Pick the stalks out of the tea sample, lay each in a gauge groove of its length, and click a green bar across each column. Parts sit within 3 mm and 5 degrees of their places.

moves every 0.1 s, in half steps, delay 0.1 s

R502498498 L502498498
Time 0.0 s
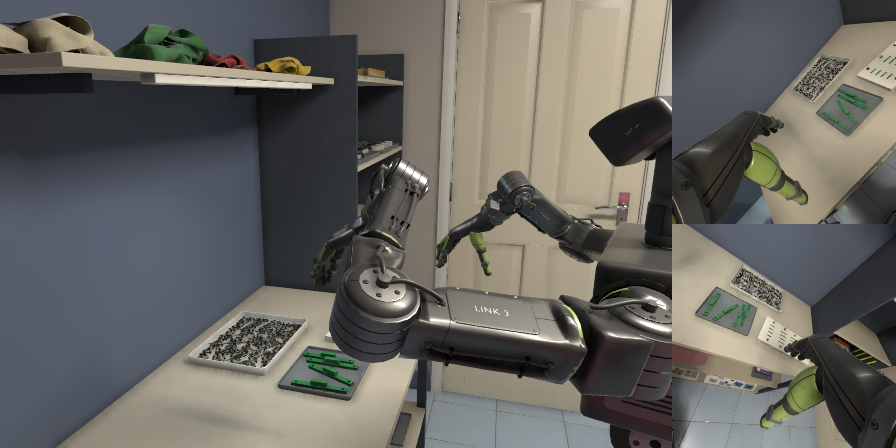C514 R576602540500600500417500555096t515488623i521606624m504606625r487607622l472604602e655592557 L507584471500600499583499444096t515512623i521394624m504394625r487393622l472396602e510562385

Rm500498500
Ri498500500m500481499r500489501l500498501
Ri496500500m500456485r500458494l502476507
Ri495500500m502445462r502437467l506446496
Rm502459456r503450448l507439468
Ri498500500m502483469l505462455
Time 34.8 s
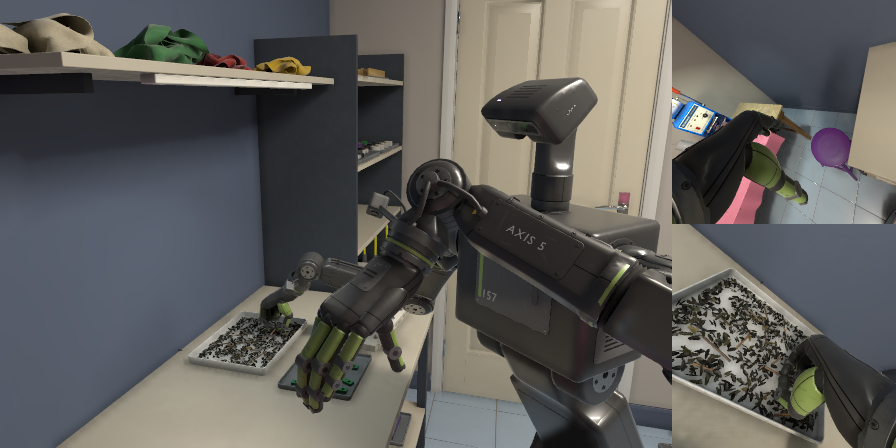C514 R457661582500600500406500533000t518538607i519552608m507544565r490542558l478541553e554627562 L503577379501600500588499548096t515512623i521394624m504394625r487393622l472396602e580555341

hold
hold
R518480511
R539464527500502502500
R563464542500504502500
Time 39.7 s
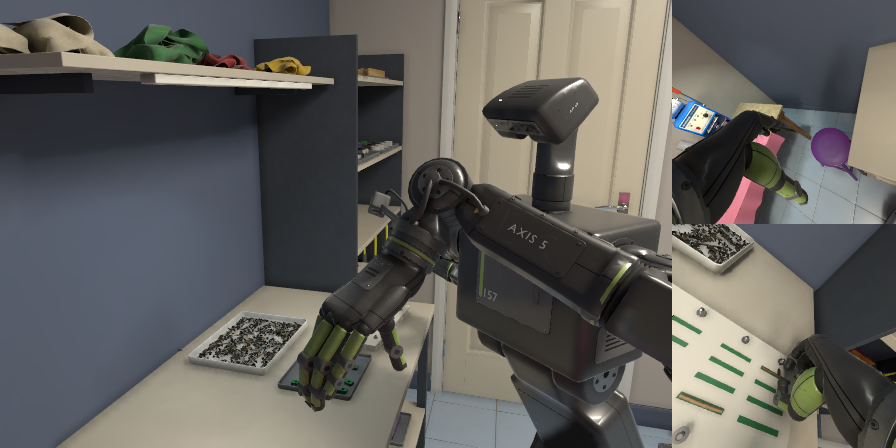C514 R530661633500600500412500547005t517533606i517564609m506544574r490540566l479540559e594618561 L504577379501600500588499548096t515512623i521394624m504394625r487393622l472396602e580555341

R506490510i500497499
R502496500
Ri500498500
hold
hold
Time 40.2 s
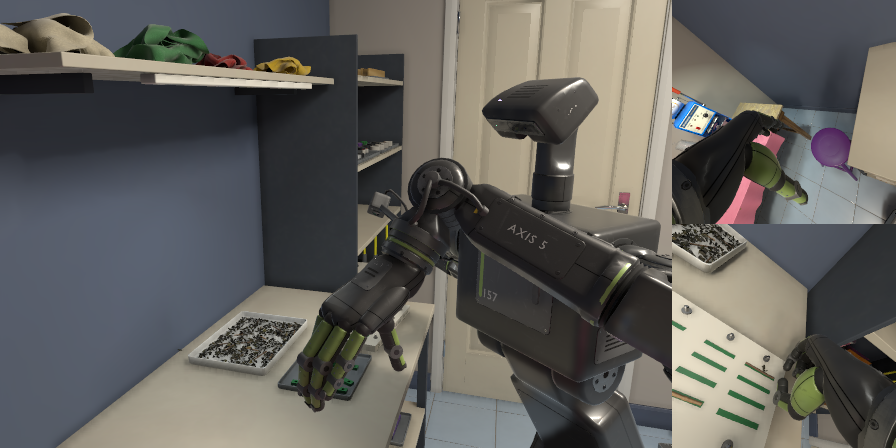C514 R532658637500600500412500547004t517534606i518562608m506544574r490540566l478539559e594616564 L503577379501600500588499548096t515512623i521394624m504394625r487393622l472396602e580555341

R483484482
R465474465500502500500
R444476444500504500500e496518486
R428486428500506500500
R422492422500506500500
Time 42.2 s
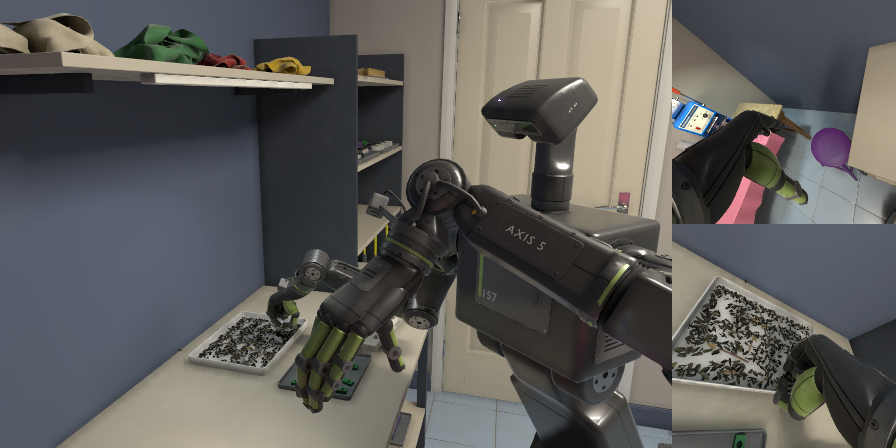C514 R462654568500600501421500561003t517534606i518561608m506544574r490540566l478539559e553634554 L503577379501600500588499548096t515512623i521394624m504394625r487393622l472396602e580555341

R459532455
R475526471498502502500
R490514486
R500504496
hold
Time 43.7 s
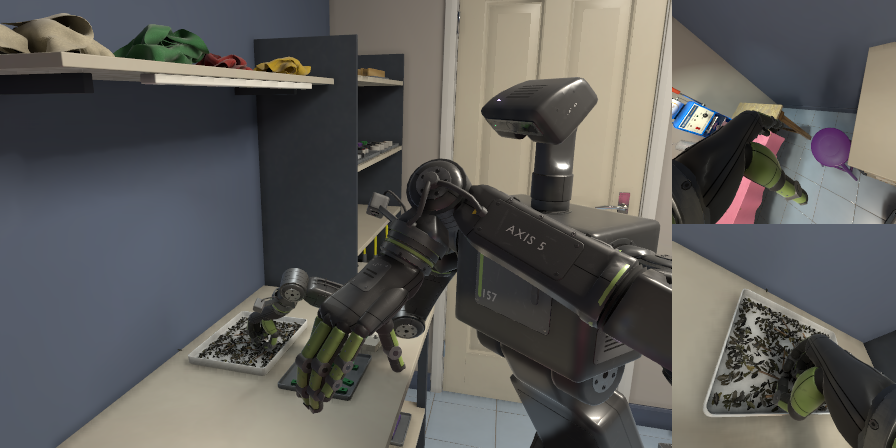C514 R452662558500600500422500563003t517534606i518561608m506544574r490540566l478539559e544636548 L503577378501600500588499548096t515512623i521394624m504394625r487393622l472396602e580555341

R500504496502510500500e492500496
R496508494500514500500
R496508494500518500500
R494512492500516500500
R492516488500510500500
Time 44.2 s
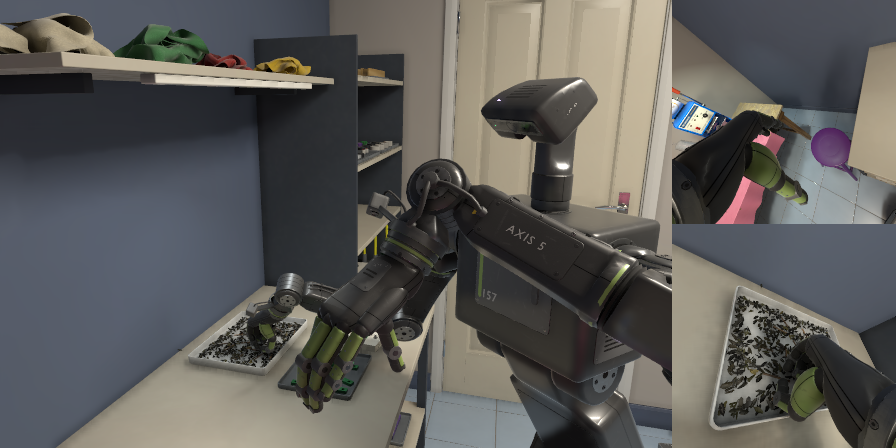C514 R450665557500600500431500572004t517533606i518561608m506544574r490540566l478539559e541637544 L503577378501600500588499548096t515512623i521394624m504394625r487393622l472396602e580555341

R492518488
R496516492
R500510496
hold
hold
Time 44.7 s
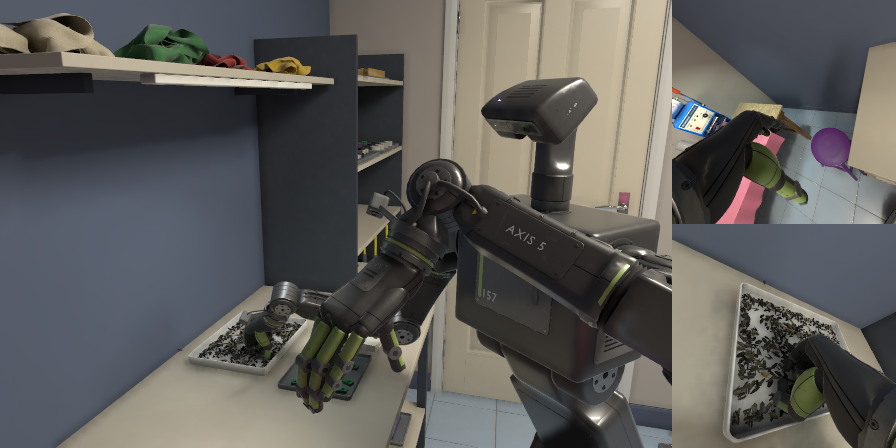C514 R449668555500600500432500574004t517533606i518561608m506544574r490540566l478539559e540638542 L503577378501600500588499548096t515512623i521394624m504394625r487393622l472396602e580555341

Rt500505500i500495500
hold
hold
Ri500495500
Ri501495500
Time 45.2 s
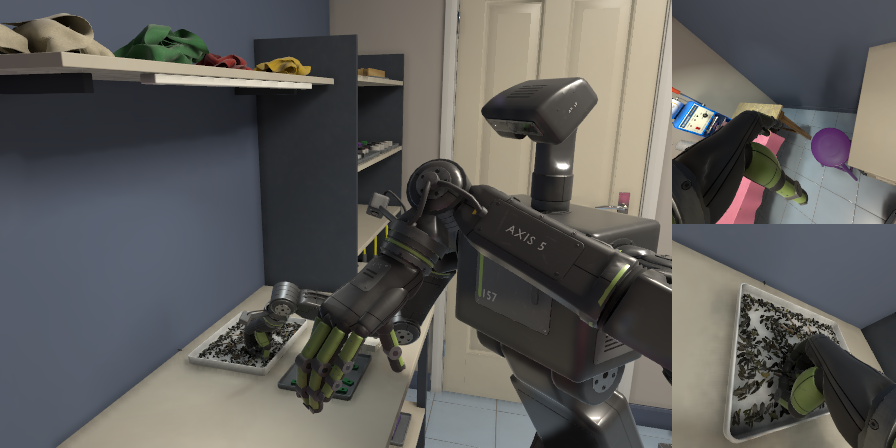C514 R448668555500600500432500574000t517537606i518558608m506544574r490540566l478539559e540638542 L503577378501600500588499548096t515512623i521394624m504394625r487393622l472396602e580555341

Rt500499500i501495500
Rt500496500i501495499
Ri500495499
R504500500i500495499
R504494500
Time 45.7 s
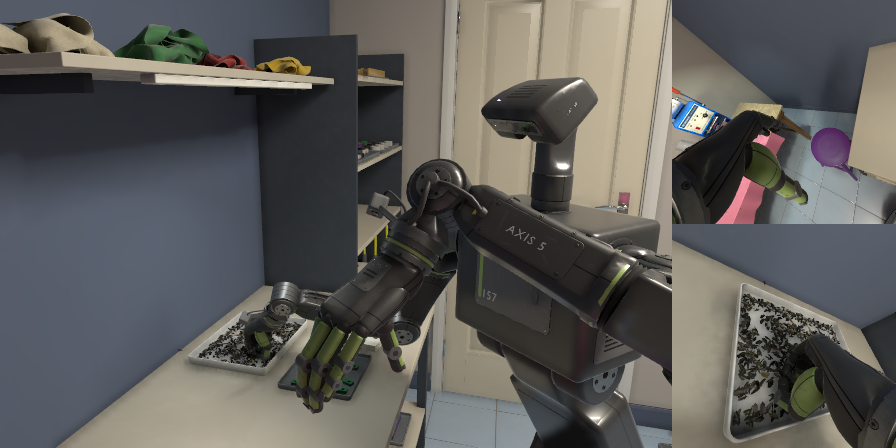C514 R448668555500600500432500574000t517534606i519551607m506544574r490540566l478539559e540638542 L503577378501600500588499548096t515512623i521394624m504394625r487393622l472396602e580555341

R504484500t500501500i500499500
R502464500t501505498i501498498m500500498r500500498l500500498
R502454500m500500497r500500497l501500497
R502466500t500504499i500497499m500500497r500500497
Ri500498499m500500497r500500497l501501497
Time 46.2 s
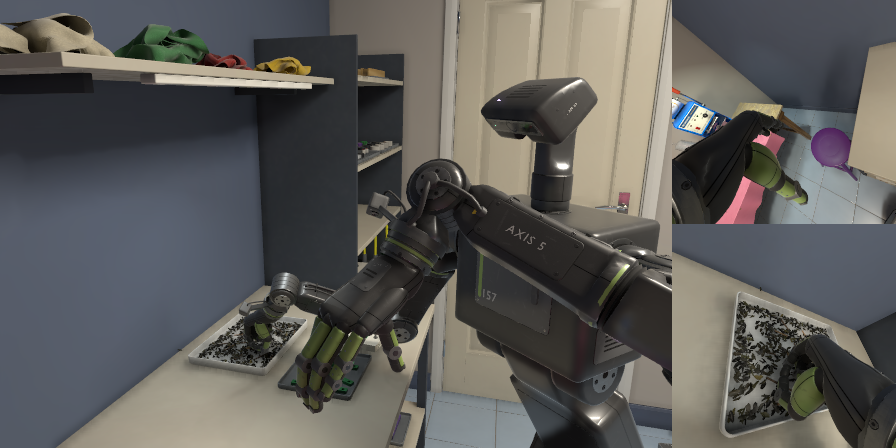C514 R449662555500600500432500573000t518537605i520549606m506544572r490540564l479539557e539637543 L503577378501600500588499548096t515512623i521394624m504394625r487393622l472396602e580555341

Rt500503499m500500497r500500497
Rt501504499i501497498m500500497r500500497l500501498
Rt501502500i500500499m500500497r500501498
Ri499500500m500500499
Ri499500500
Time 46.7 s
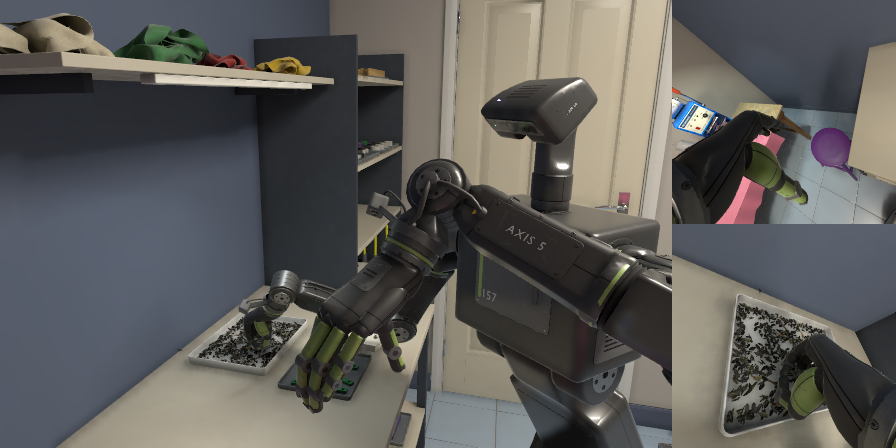C514 R449661555500600500432500573000t518538606i520549607m506544567r490540560l479540554e538637543 L503577378501600500588499548096t515512623i521394624m504394625r487393622l472396602e580555341

Rt500502499i500499500
Rl500500501
Rm500500501
hold
hold
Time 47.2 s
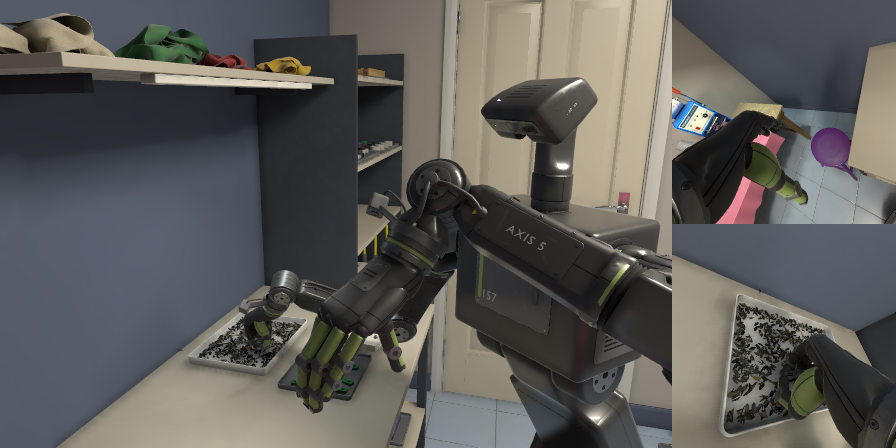C514 R449661555500600500432500573000t517538606i519550607m506544568r490541560l478540555e538637543 L503577378501600500588499548096t515512623i521394624m504394625r487393622l472396602e580555341

hold
hold
hold
hold
hold
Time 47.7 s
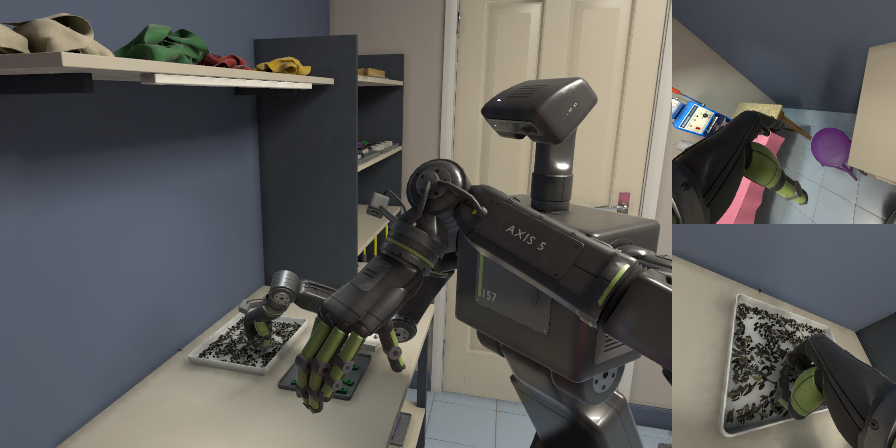C514 R449661555500600500432500573000t517538606i519550607m506544568r490541560l478540555e538637543 L503577378501600500588499548096t515512623i521394624m504394625r487393622l472396602e580555341

hold
hold
hold
hold
hold
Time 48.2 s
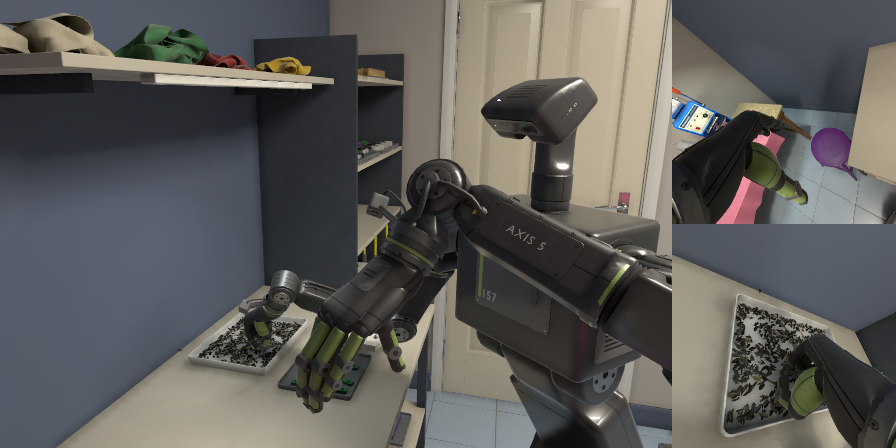C514 R449661555500600500432500573000t517538606i519550607m506544568r490541560l478540555e538637543 L503577378501600500588499548096t515512623i521394624m504394625r487393622l472396602e580555341

hold
hold
hold
hold
hold
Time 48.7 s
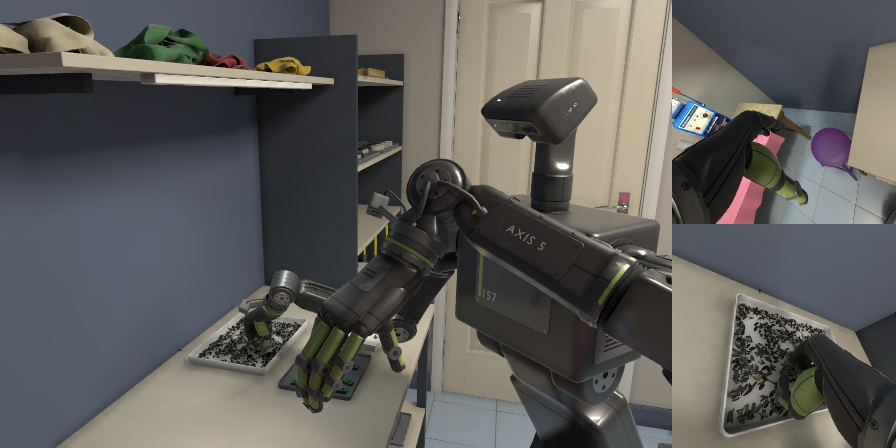C514 R449661555500600500432500573000t517538606i519550607m506544568r490541560l478540555e538637543 L503577378501600500588499548096t515512623i521394624m504394625r487393622l472396602e580555341

hold
hold
hold
hold
hold
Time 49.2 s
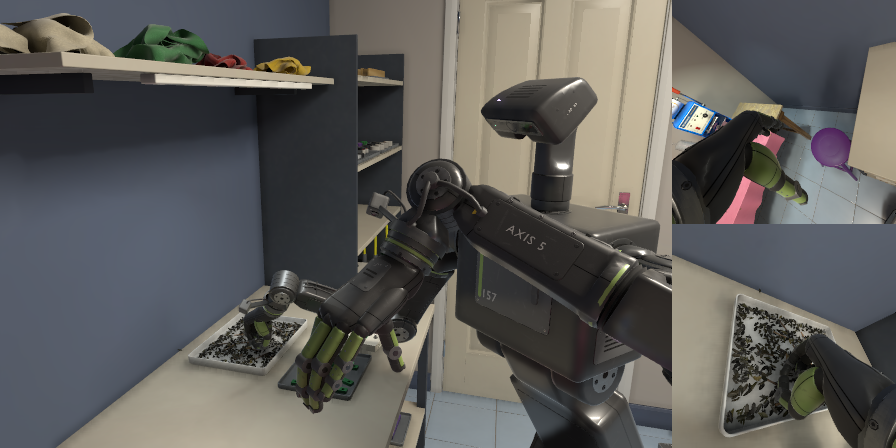C514 R449661555500600500432500573000t517538606i519550607m506544568r490541560l478540555e538637543 L503577378501600500588499548096t515512623i521394624m504394625r487393622l472396602e580555341

hold
hold
hold
hold
hold
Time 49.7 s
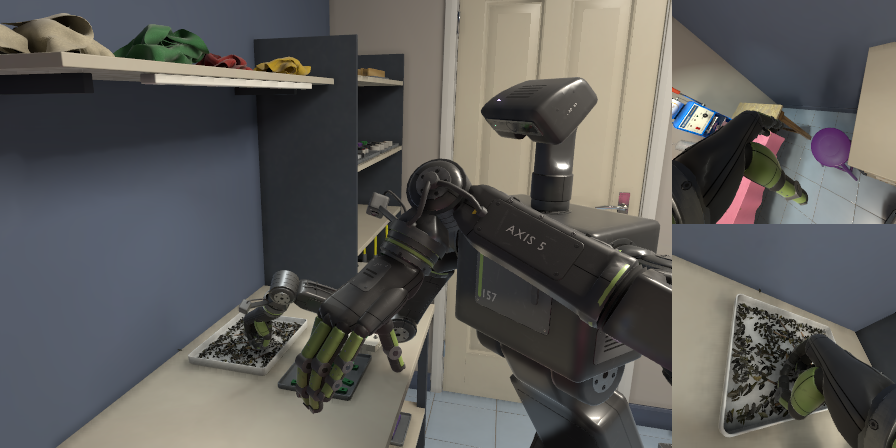C514 R449661555500600500432500573000t517538606i519550607m506544568r490541560l478540555e538637543 L503577378501600500588499548096t515512623i521394624m504394625r487393622l472396602e580555341

hold
hold
R504482514500492500500t500501499i500500499r500500501
R507468528500480500500t500498500i499505500m500500502r500500502l500500502
R509464542500472500500t500495502i499510501m500500505l501499504
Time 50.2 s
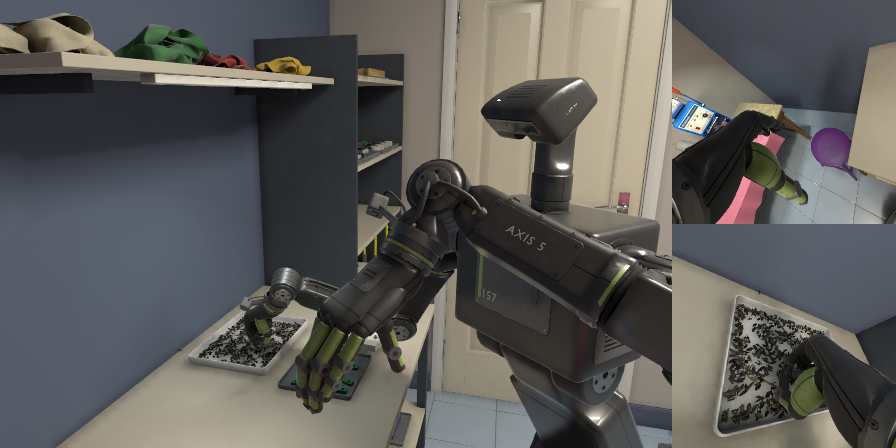C514 R449659557500600500429500570000t517538606i519551607m506544568r490541561l478540555e538636545 L503577378501600500588499548096t515512623i521394624m504394625r487393622l472396602e580555341

R511466550500466500500t500494502i498511501m500500505r500500502
R510476554500464502500t500496500i499507500m500499503r500500502
R510488554500462502500m500500502r500500502l500500501
R510494554500462500500i500501500r500500502l500500501
R512496554500464500500r500500502
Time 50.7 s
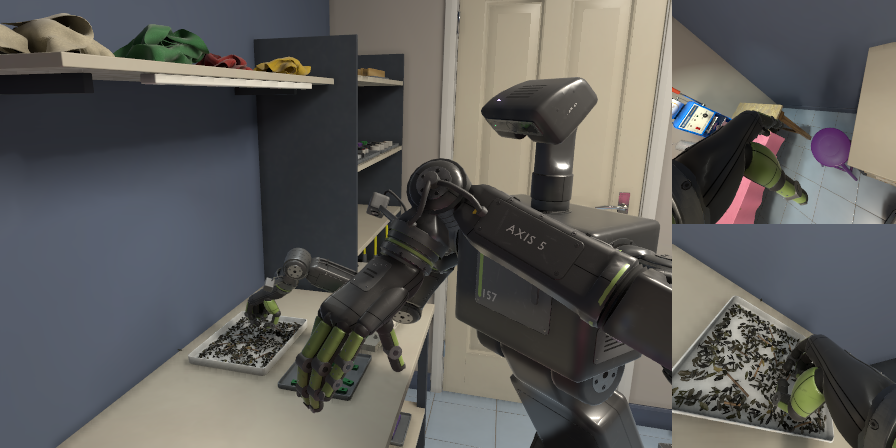C514 R451653571500600500410500543005t517532606i518562607m506543574r490541564l479539559e544630556 L503577379501600500588499548096t515512623i521394624m504394625r487393622l472396602e580555341

R512498554500464502500
R512498554500464502500
R512498554500464500500
R510498552500464500500
R510504552500464500500
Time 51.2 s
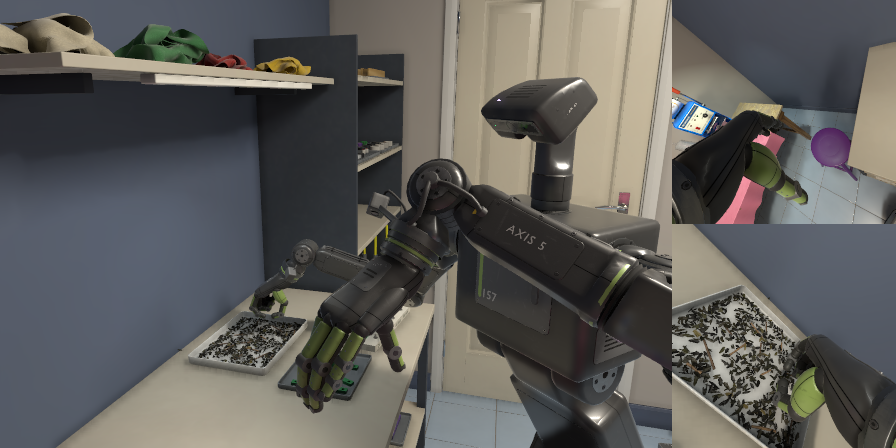C514 R453653587500600500400500507005t517532606i518562608m506543574r490541565l479539560e548622567 L503577379501600500588499548096t515512623i521394624m504394625r487393622l472396602e580555341

R511510550500464500500
R511520548502466502500
R509528544502468502500
R507530534500476500500
R507522524500482500500
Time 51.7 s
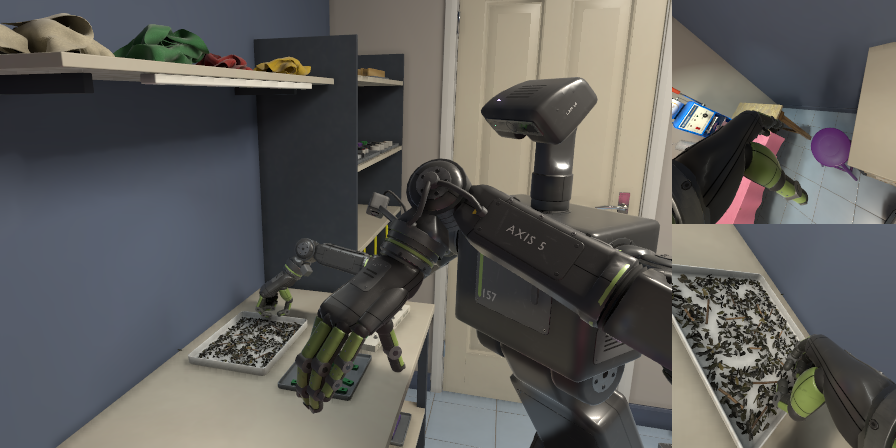C514 R455659598500600500402500479005t517532606i518562608m506543574r490541565l479539560e544616570 L503577379501600500588499548096t515512623i521394624m504394625r487393622l472396602e580555341

R504512512
hold
R504498500502500500500
hold
hold
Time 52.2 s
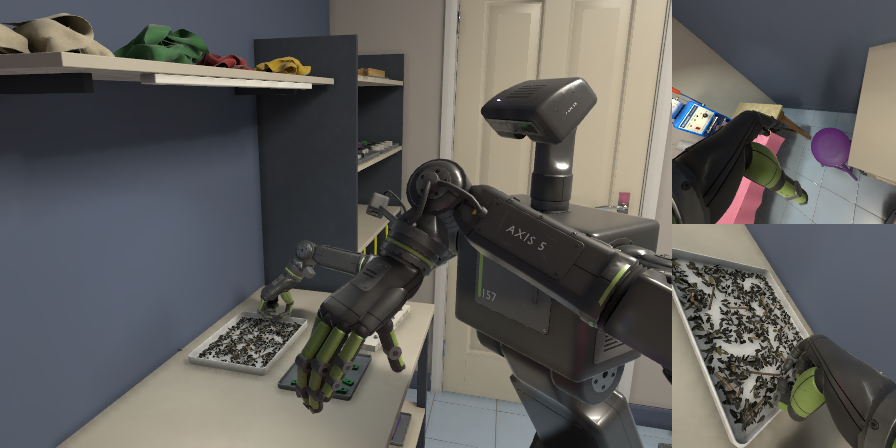C514 R455662601500600500404500473005t517532606i518562608m506543574r490541565l479539560e541615571 L503577378501600500588499548096t515512623i521394624m504394625r487393622l472396602e580555341

hold
R506508486
R511518474
R513520472
R509516476
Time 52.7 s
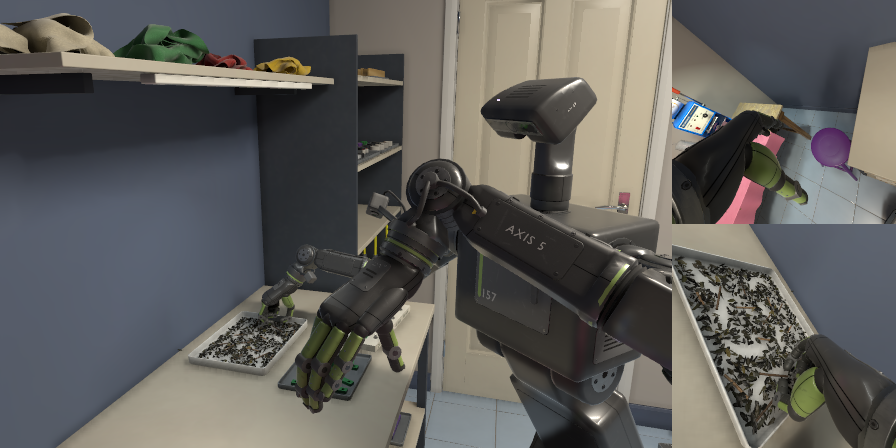C514 R456665597500600500404500473005t517532606i518562608m506543574r490541565l479539560e543617570 L503577379501600500588499548096t515512623i521394624m504394625r487393622l472396602e580555341

R506508486
hold
hold
hold
R502498500
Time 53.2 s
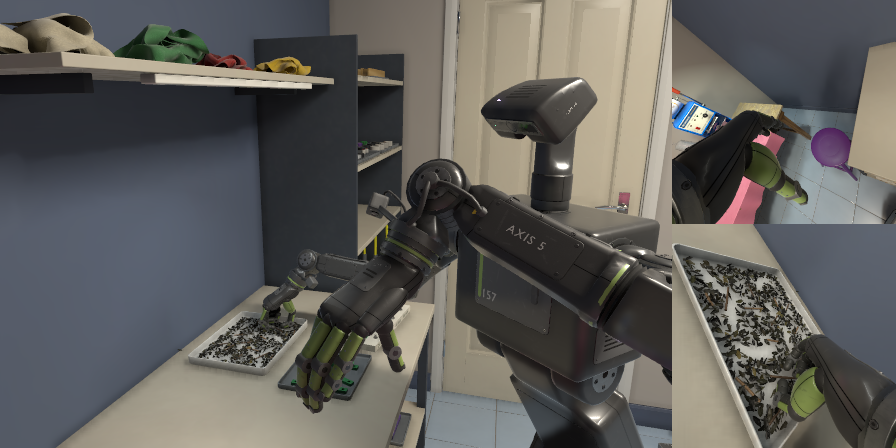C514 R457667595500600500404500473005t517532606i518562608m506543574r490541565l479539560e545619568 L503577379501600500588499548096t515512623i521394624m504394625r487393622l472396602e580555341

R502502498
R502504498
R502504500
R502504500
R504506500
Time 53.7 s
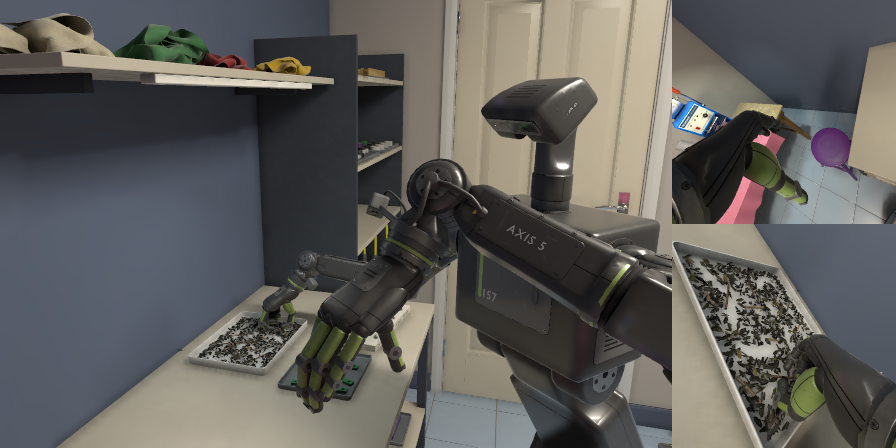C514 R457668595500600500404500473005t517533606i518562608m506543574r490541565l479539560e545619568 L503577378501600500588499548096t515512623i521394624m504394625r487393622l472396602e580555341

R502498500
Rt500499501
hold
R504498498
hold
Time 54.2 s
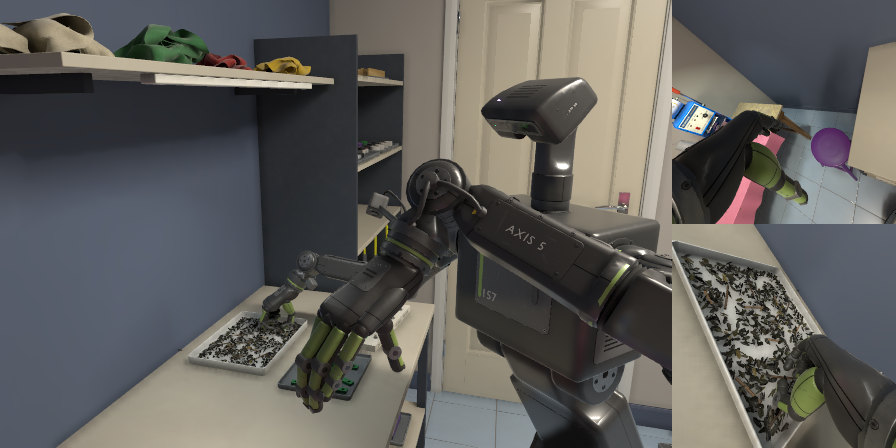C514 R457668595500600500404500473005t517532606i518562608m506543574r490541565l479539560e545619568 L503577379501600500588499548096t515512623i521394624m504394625r487393622l472396602e580555341

hold
Rt501499500
Rt500505500i500495500
hold
Rt500504500
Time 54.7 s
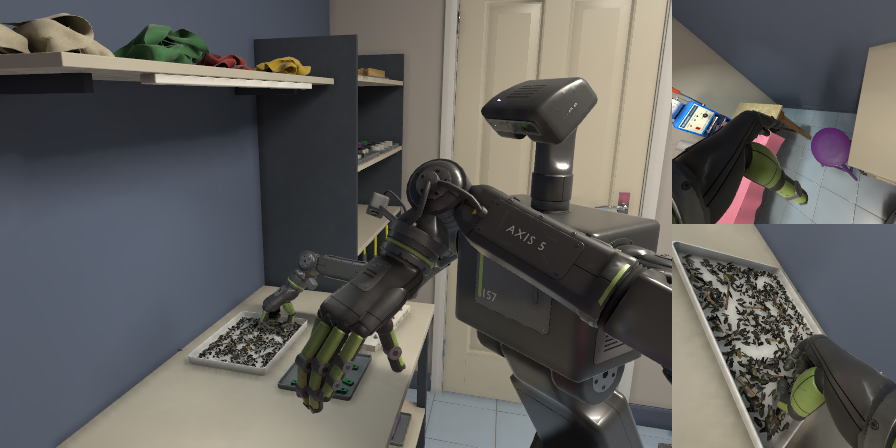C514 R457668595500600500404500473001t517535606i518559608m506543574r490541565l479539560e545619568 L503577378501600500588499548096t515512623i521394624m504394625r487393622l472396602e580555341

Ri500495500
Rt500501500
Rt500501500i501495500
R504500500t500496500i501495500
Rt500496500i501495499
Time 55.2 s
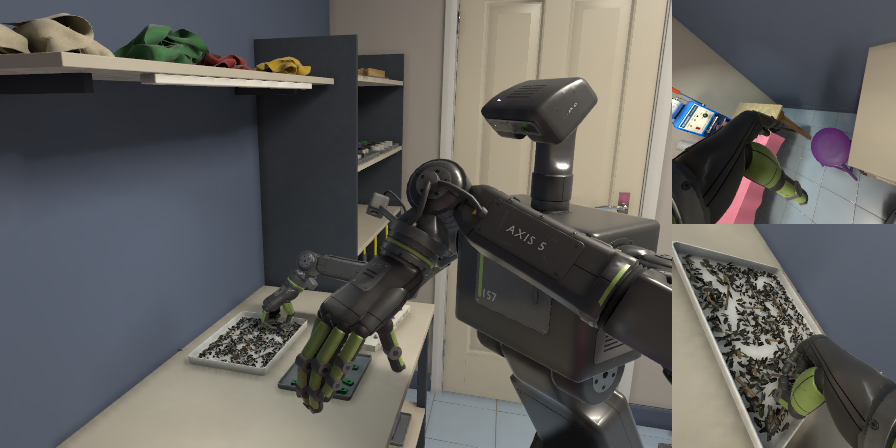C514 R457668595500600500404500473000t517537606i519553608m507543574r490541565l479539560e545619568 L503577378501600500588499548096t515512623i521394624m504394625r487393622l472396602e580555341

Ri500495499
Ri500496499
Rt500502499i500499499m500500499
Rt500505498i500498498m500500497r500500497l500500497
R502498500
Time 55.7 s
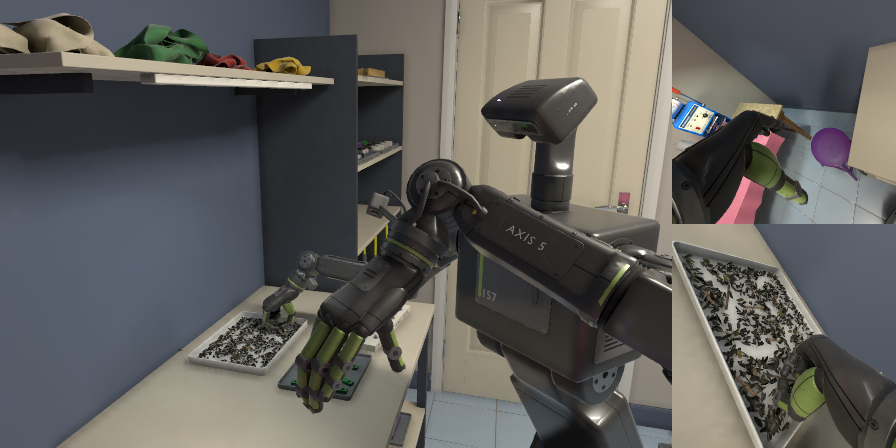C514 R457668595500600500404500473000t517534606i519550607m507543574r490541565l479539560e545619568 L503577378501600500588499548096t515512623i521394624m504394625r487393622l472396602e580555341

R502492500m500500497
R502484500m500500497r499500497l501501498
R502466500500500500500i501497499m500500497l501501498
R502454498m500500497r500500497l500501498
R502464498m500500497r500501498l500500498
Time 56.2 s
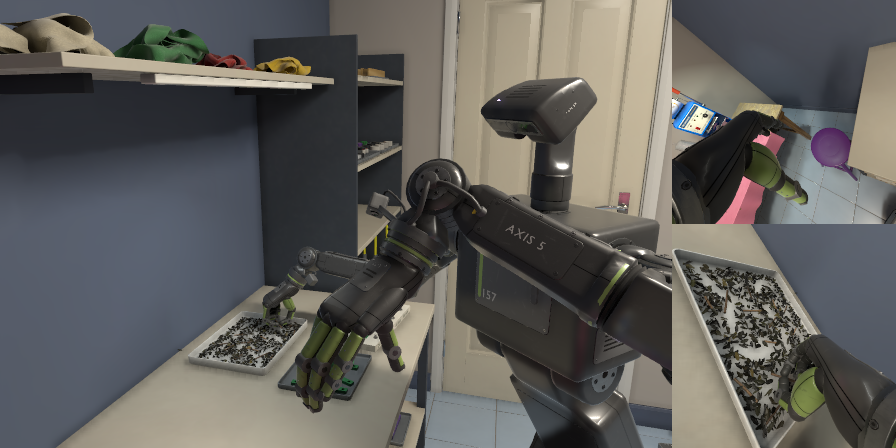C514 R457663595500600500404500473000t517536605i520550607m507544569r490541561l479540555e545619569 L503577379501600500588499548096t515512623i521394624m504394625r487393622l472396602e580555341

hold
hold
hold
hold
hold
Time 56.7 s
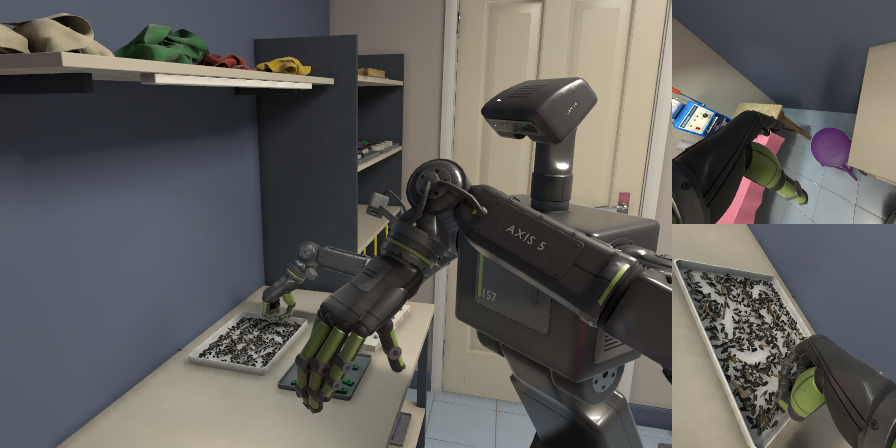C514 R457661595500600500404500473000t517536605i520550607m507544566r490541559l479540554e546618570 L503577379501600500588499548096t515512623i521394624m504394625r487393622l472396602e580555341

hold
hold
hold
hold
hold
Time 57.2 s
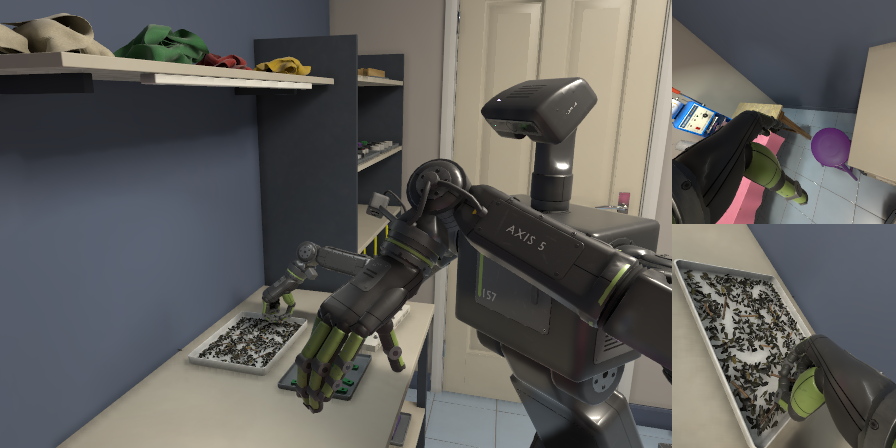C514 R457661595500600500404500473000t517536605i520550607m507544566r490541559l479540554e546618570 L503577379501600500588499548096t515512623i521394624m504394625r487393622l472396602e580555341

hold
hold
R522480507500506500500
R544466515500512502500
R571464524500520502500
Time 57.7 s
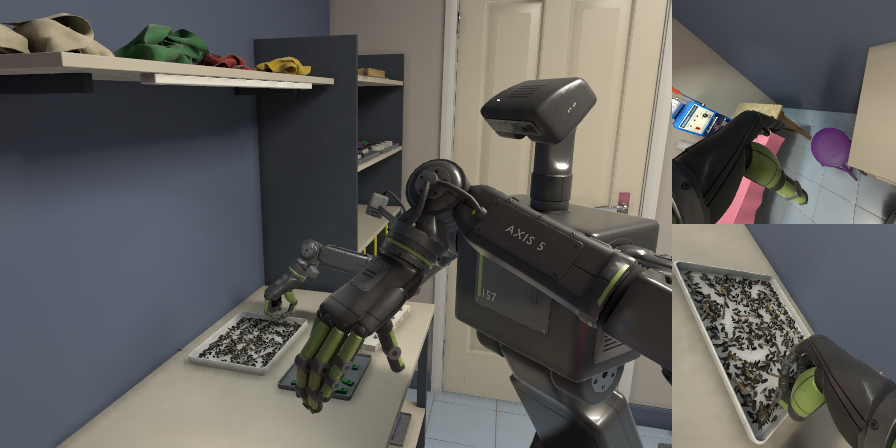C514 R460658596500600500403500476000t517536605i520550607m507544566r490541559l479540554e547618570 L503577379501600500588499548096t515512623i521394624m504394625r487393622l472396602e580555341

R589472531498528500500
R599484535498532500500
R601494537500532500500
R601498537500530498500
R601498535500530498500
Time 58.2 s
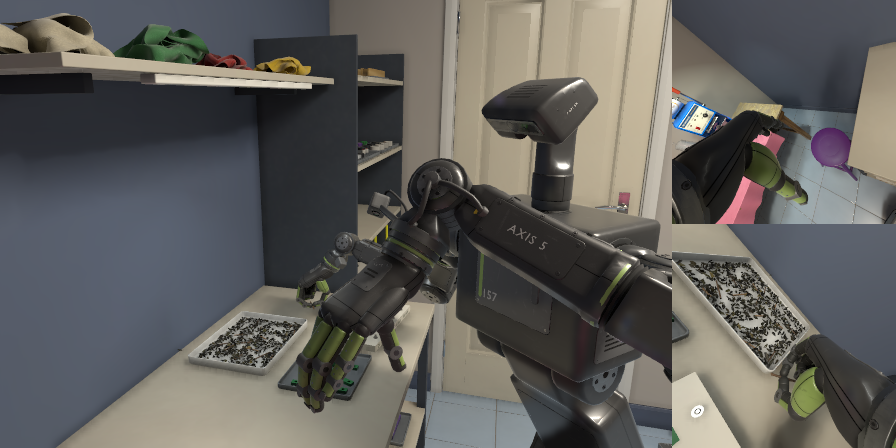C514 R487654606499600500400499505000t517536605i520550607m507544566r490541559l479540554e572622567 L503577379501600500588499548096t515512623i521394624m504394625r487393622l472396602e580555341

R601498535500532498500
R599498535500532500500
R599498535500530500500
R601500535500530498500
R601500535500532498500
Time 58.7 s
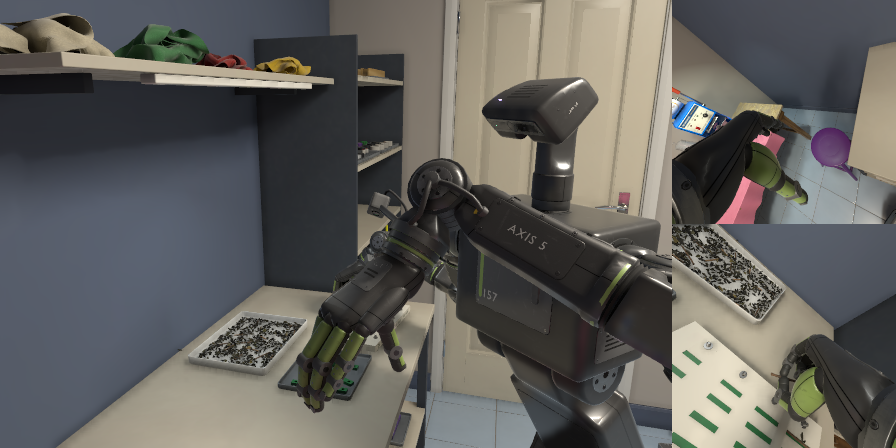C514 R511654615499600500405499532000t517536605i520550607m507544566r490541559l479540554e586624560 L503577379501600500588499548096t515512623i521394624m504394625r487393622l472396602e580555341

R599500535500530500500
R593510531500528500500
R583520528500526500500e525508471
R555528518500518498500
R526532507500508498500
